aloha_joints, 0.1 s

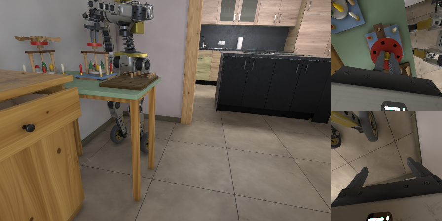R joints -31 16 -30 31 -33 2 -117, -143 -290 469, -7 5 -100, 6 -100 -5, 110. L joints 80 27 -79 112 -92 87 -22, 364 18 1018, -4 -21 -98, -97 26 -2, 14. Torso joints 466. Base. Camera 1265 1021 1032, -83 -42 -36, -47 88 4
[1.403, 0.479, -1.381, 1.951, -1.603, 1.522, -0.379, 0.13, -0.547, 0.271, -0.520, 0.536, -0.585, 0.034, -2.039, 1.00, 0.466, 0.000, 0.000, 0.000]

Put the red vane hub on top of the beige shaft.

[1.388, 0.481, -1.396, 1.948, -1.618, 1.514, -0.384, 0.00, -0.551, 0.281, -0.543, 0.554, -0.575, 0.022, -2.024, 1.00, 0.464, 0.000, 0.000, 0.000]
